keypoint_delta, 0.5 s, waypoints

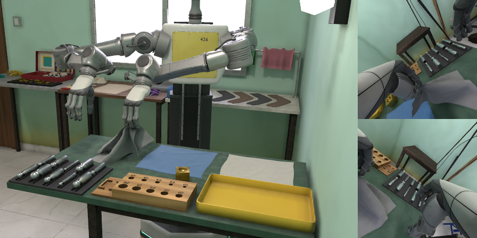R -352 359 1283, 0 100 0, -29 0 -96, 74, tips 11 5 133, 25 96 135, 7 96 136, -11 96 132. L -162 381 1232, 0 100 -1, 29 0 96, 0, tips 20 -56 130, 25 -69 134, 5 -61 133, -11 -63 132. Base. Camera 1303, 1 28 96, 100 -2 0

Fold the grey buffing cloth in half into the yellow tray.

R530515504502499506498501498t500500500i500500500m500499501r500500500 L540540509500500502500500502t503474484i497521492m500507497r500499500 B500500500
